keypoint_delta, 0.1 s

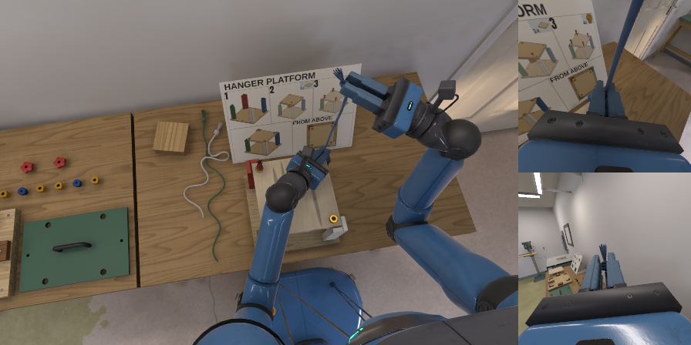R 165 530 358, -89 -18 42, 43 -7 90, 14. L 174 876 367, 56 44 70, 78 1 -63, 8. Base. Camera 1940, -1 94 33, 100 1 0

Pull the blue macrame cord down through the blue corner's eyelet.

R500504501502500505498501497 L500504500513501488486501510 B500500500
